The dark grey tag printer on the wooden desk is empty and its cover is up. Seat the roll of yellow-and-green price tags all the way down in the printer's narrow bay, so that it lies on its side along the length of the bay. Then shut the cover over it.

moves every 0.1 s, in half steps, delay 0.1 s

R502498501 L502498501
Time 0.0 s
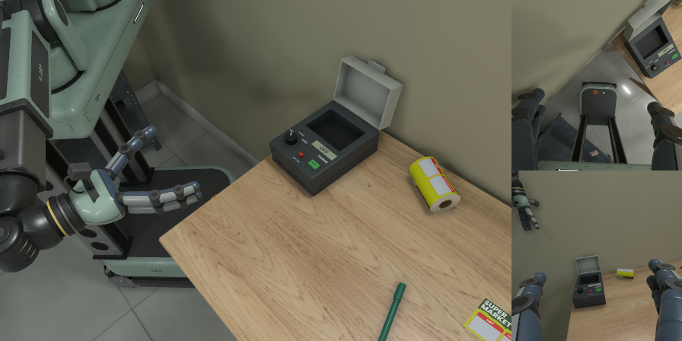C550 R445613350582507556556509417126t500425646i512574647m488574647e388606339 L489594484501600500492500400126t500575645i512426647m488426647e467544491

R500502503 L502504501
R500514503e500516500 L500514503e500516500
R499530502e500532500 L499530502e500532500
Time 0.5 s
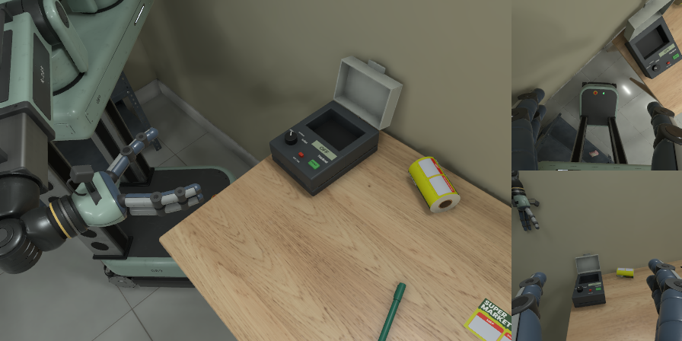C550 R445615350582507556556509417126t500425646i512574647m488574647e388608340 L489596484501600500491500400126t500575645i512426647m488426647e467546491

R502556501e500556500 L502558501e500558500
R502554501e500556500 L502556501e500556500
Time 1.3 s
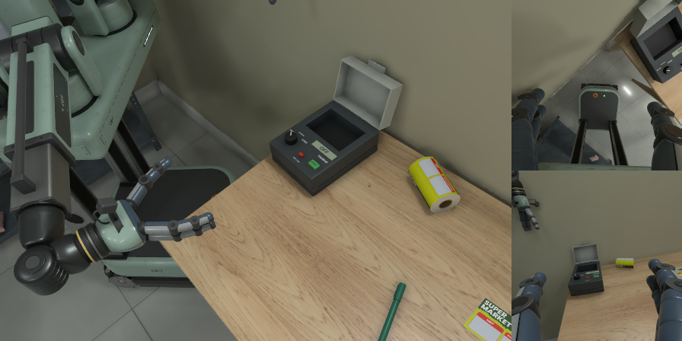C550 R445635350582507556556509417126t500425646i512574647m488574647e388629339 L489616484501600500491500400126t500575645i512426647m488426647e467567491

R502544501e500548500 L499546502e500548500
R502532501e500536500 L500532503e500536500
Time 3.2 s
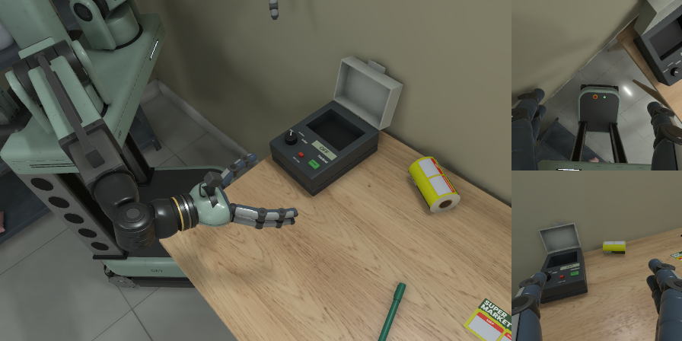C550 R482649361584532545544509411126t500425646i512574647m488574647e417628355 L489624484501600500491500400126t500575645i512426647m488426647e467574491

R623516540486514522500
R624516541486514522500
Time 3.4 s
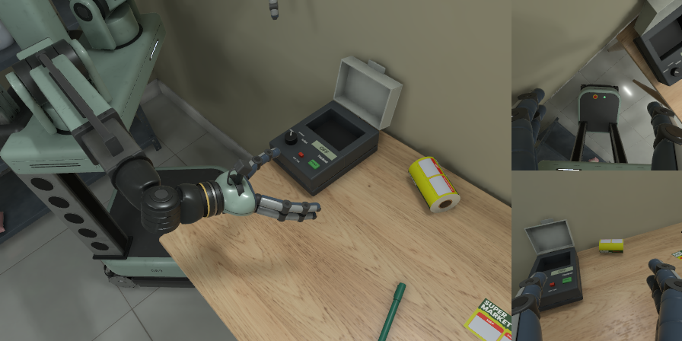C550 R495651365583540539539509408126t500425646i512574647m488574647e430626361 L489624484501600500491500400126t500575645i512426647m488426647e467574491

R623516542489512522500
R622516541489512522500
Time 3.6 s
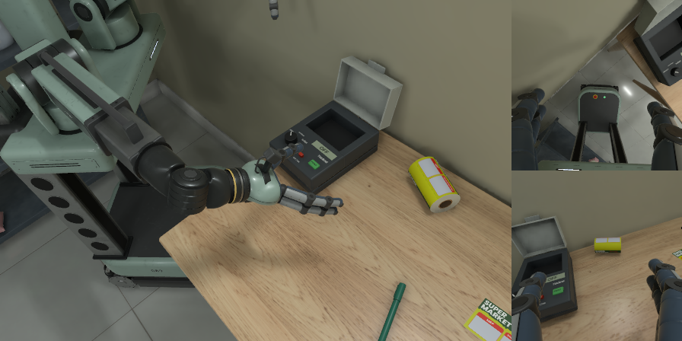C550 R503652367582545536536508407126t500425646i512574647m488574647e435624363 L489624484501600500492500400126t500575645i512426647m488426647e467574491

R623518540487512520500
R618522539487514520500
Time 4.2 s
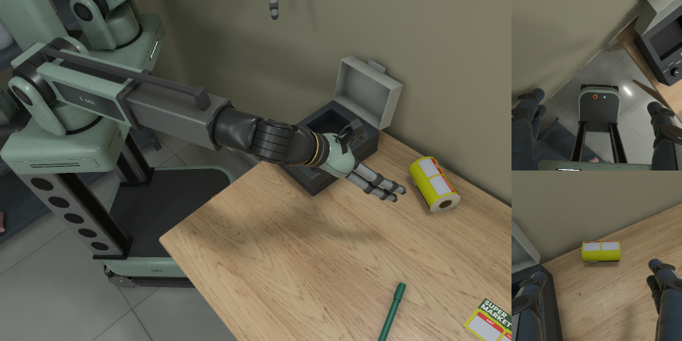C550 R533660377574563522525504403126t500425646i512574647m488574647e466622376 L489624484501600500491500400126t500575645i512426647m488426647e467574491

R548558513492508514500
R527538508494504508500
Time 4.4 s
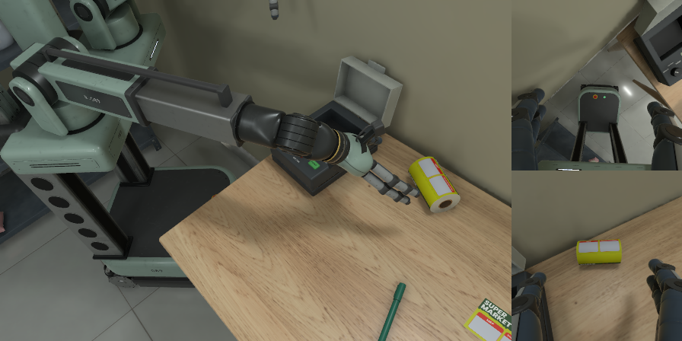C550 R541667379570569516521501402126t500425646i512574647m488574647e477625380 L489624484501600500491500400126t500575645i512426647m488426647e467574491

hold
hold
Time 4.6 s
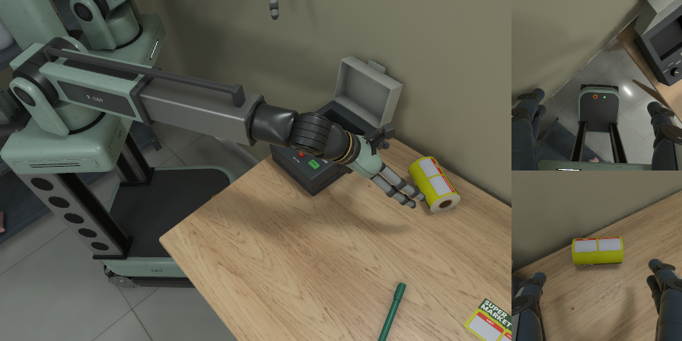C550 R544671379569571515520501402126t500425646i512574647m488574647e479627381 L489624484501600500491500400126t500575645i512426647m488426647e467574491

hold
hold
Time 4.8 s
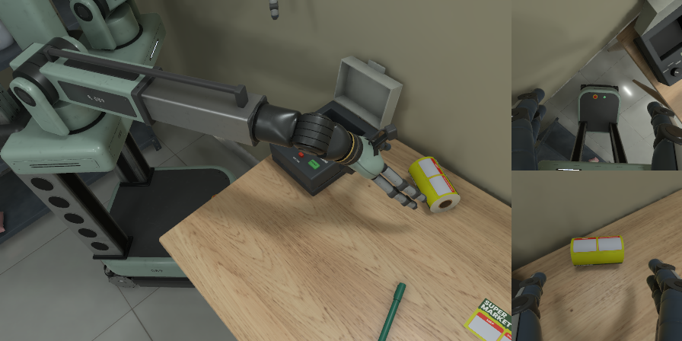C550 R544671379569571514520500402126t500425646i512574647m488574647e479627381 L489624484501600500492500400126t500575645i512426647m488426647e467574491

hold
hold
hold
R500496500
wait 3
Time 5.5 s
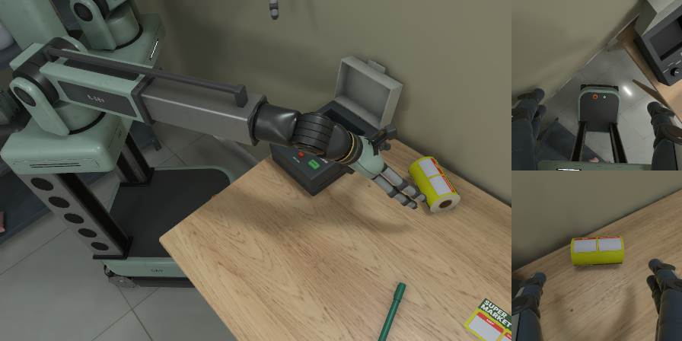C550 R544671379569571514520500402126t500425646i512574647m488574647e479627381 L489624484501600500491500400126t500575645i512426647m488426647e467574491

R516514505500502500500t500504500i500496500m500496500
R537530508t500509503i500493502m500493502
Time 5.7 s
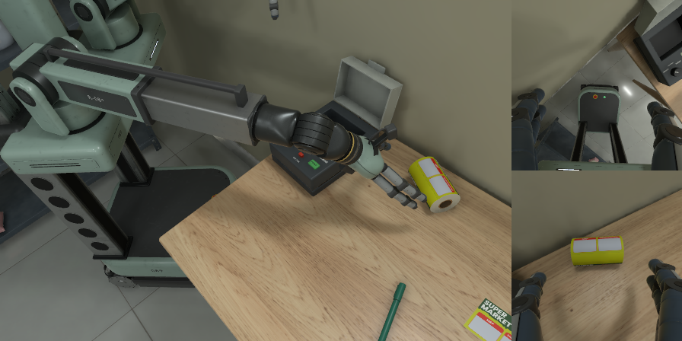C550 R544671379569571514520500402126t500425646i512574647m488574647e479627381 L489624484501600500491500400126t500575645i512426647m488426647e467574491

R553544512t500503500i500497500m500497500
R556546512t500509503i500493502m500493502
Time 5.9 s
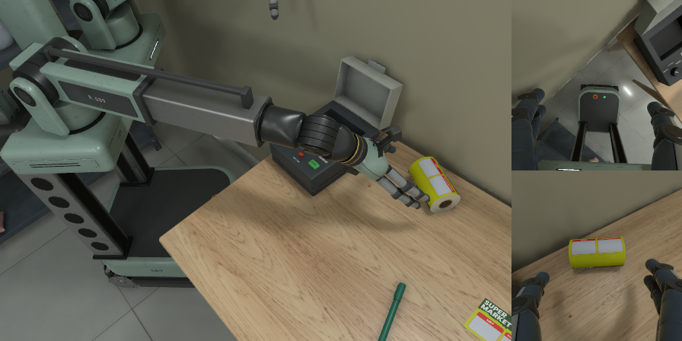C550 R547674380569571514519500402121t500431647i512569648m488569648e481629382 L489624484501600500491500400126t500575645i512426647m488426647e467574491

R549544512t500498499i500502499m500502499
R541538508t500507501i500495501m500495501
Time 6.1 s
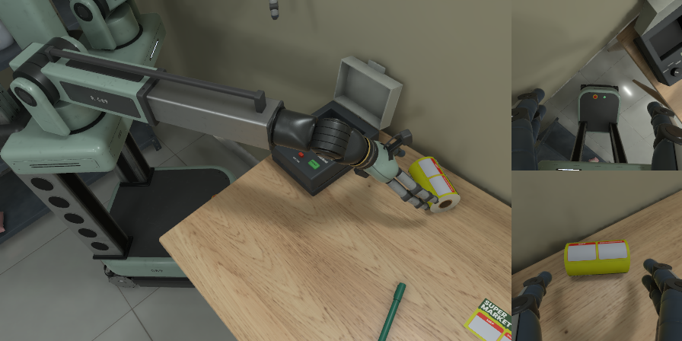C550 R552678381569571514519500402116t500433648i512567648m488567648e486632382 L489624484501600500491500400126t500575645i512426647m488426647e467574491

R534532508t500495498i500503499m500503499
R530528507i500503499m500503499
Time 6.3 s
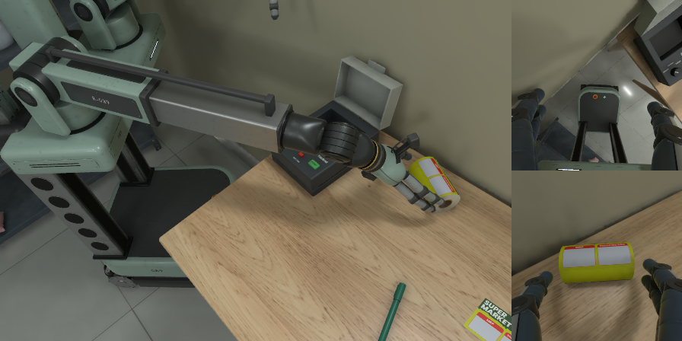C550 R556682381569571514519500402114t500435648i512566648m488566648e490635383 L489624484501600500491500400126t500575645i512426647m488426647e467574491

R521516506
Rt500498499
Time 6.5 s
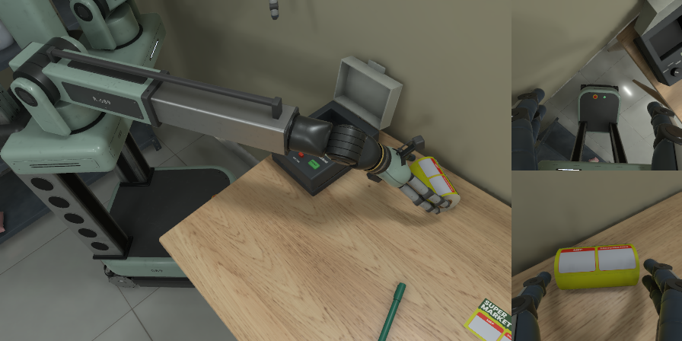C550 R558684382569571514519500402121t500430646i512569647m488569647e493638383 L489624484501600500491500400126t500575645i512426647m488426647e467574491

R502500501
hold
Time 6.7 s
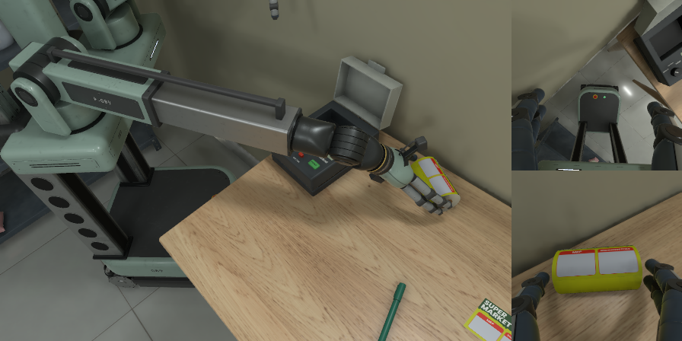C550 R559685382569571514519500402123t500429646i512570647m488570647e494639383 L489624484501600500492500400126t500575645i512426647m488426647e467574491

hold
Rt500513500i500489500m500489500
hold
Ri500490499m500490499
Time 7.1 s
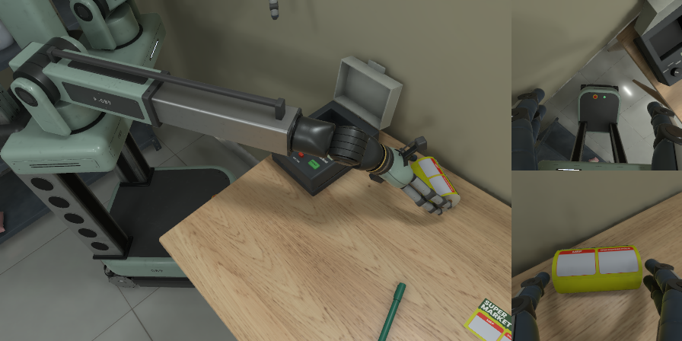C550 R559685382569571514519500402110t500436646i512564647m488564647e494639383 L489624484501600500492500400126t500575645i512426647m488426647e467574491

Rt500501500i500502500m500502500
Rt500503502i500497501m500496501
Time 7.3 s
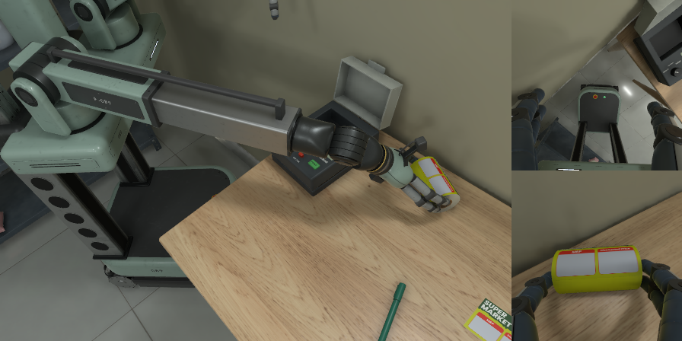C550 R559685382569571514519500402105t500439646i512561647m488561647e494639383 L489624484501600500492500400126t500575645i512426647m488426647e467574491

Rt500512503i500490502m500489502
Rt500518502i500484502m500484502
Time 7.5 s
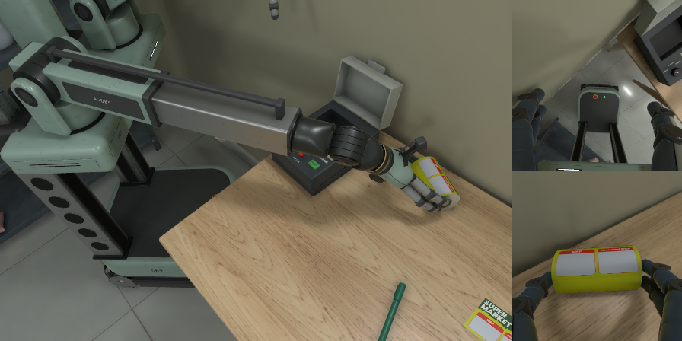C550 R559685382569571514519500402106t500438646i512562647m488562647e494639383 L489624484501600500492500400126t500575645i512426647m488426647e467574491

hold
Rt500521501i500483501m500483501
hold
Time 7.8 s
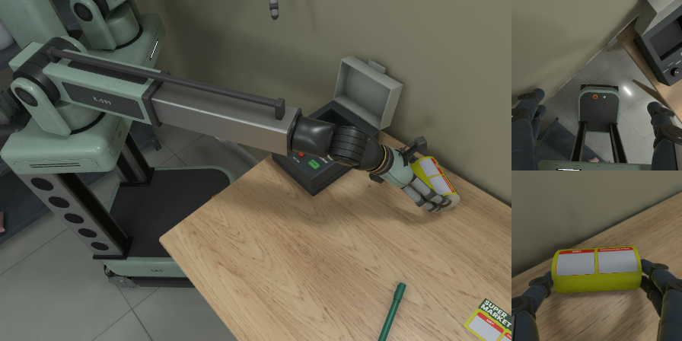C550 R559685382569571514519500402102t500440647i512560647m488560647e494639383 L489624484501600500491500400126t500575645i512426647m488426647e467574491

R499484502
R497456500
R483426500499496502500
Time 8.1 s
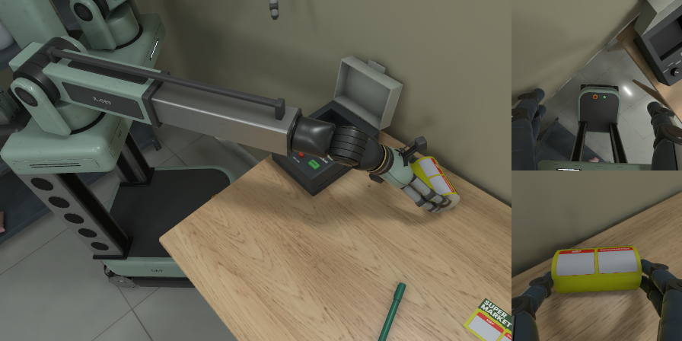C550 R559684382569571514519500402102t500440647i512559647m488560647e494639383 L489624484501600500491500400126t500575645i512426647m488426647e467574491

R460406500499492502500
R436400499498488503500
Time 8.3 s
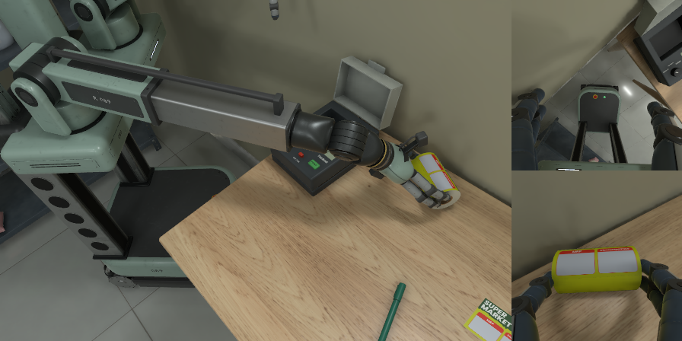C550 R558679382568571514520500402102t500440647i512559647m488560647e493634383 L489624484501600500492500400126t500575645i512426647m488426647e467574491

R419400502499486504500
R410406510498482506500
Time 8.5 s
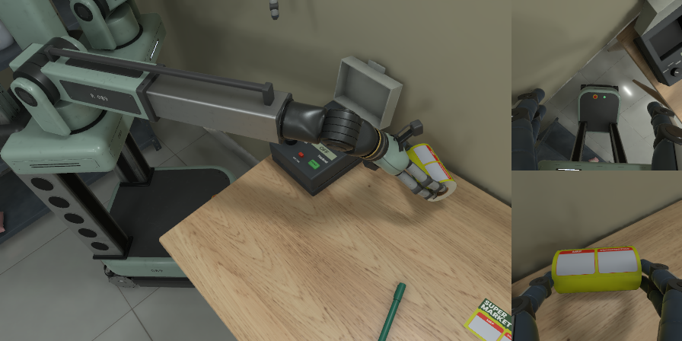C550 R552669382567572516524500403102t500440647i512559647m488560647e486623382 L489624484501600500492500400126t500575645i512426647m488426647e467574491

R404416521497480510500
R406430542495478514500
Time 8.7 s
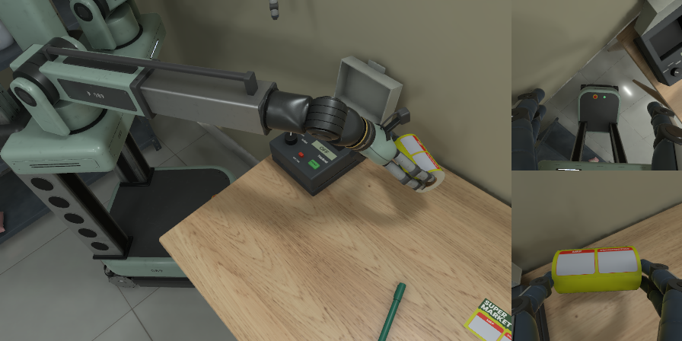C550 R546663383565573518527500404102t500440647i512559647m488560647e483619382 L489624484501600500492500400126t500575645i512426647m488426647e467574491

R409446564491476518500
R415462584489474522500
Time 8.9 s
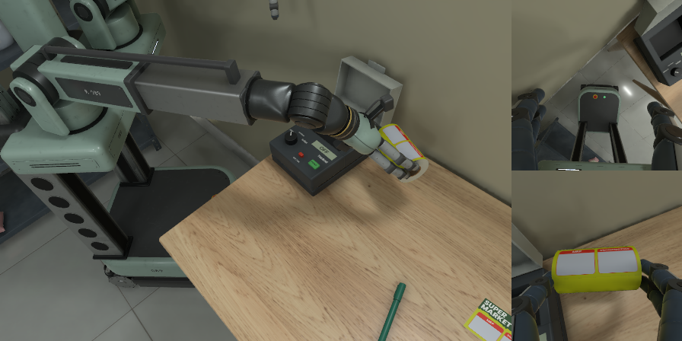C550 R536655387560577522535499406102t500440647i512559647m488560647e475610385 L489624484501600500492500400126t500575645i512426647m488426647e467574491

R422478597489472524500
R431490598489474524500
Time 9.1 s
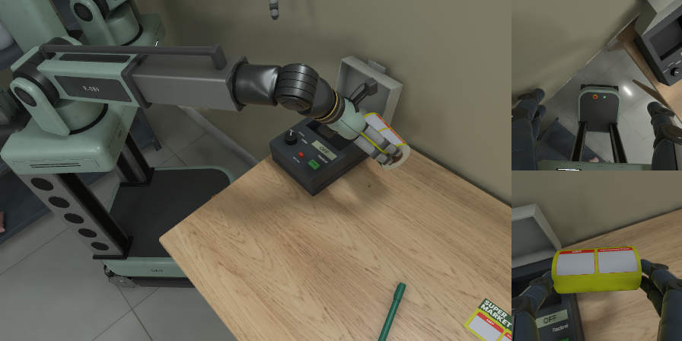C550 R528653394553581523542499409102t500440647i512559647m488559647e472606391 L489624484501600500492500400126t500575645i512426647m488426647e467574491

R437500598489476524500
R446510592489478522500
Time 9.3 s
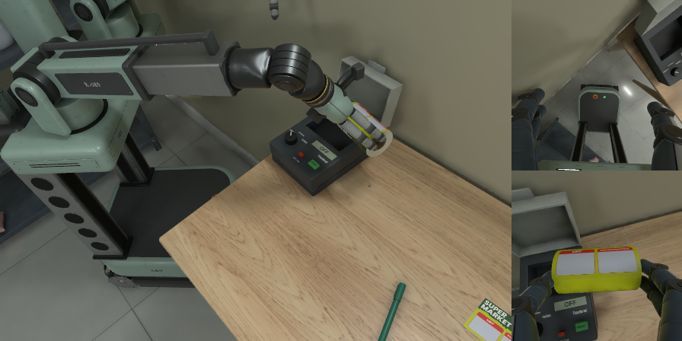C550 R522652402546586524549499413102t500440647i512559647m488559647e471604398 L489624484501600500491500400126t500575645i512426647m488426647e467574491

R455520586490482520500
R465528576491486516500
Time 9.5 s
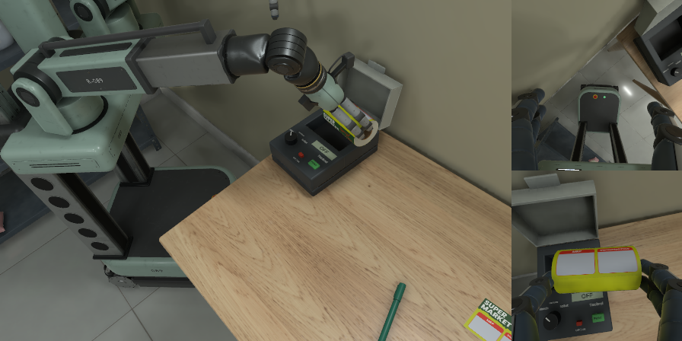C550 R517654410539589524554499416102t500440647i512559647m488559647e470604405 L489624484501600500491500400126t500575645i512426647m488426647e467574491

R475530566493490512500
R481524548496492509500
